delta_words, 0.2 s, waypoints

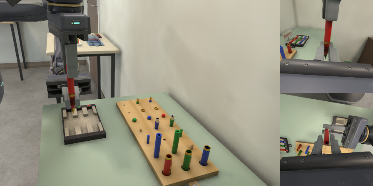R -142 162 438, 0 100 0, -56 0 83, 19. L -143 238 436, 35 0 -93, -93 0 -35, 10. Base. Camera 374, 3 43 90, 100 -6 0

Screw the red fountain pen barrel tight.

R down 1 tipaway 0 close 5 L right 0 close 10 B500500500
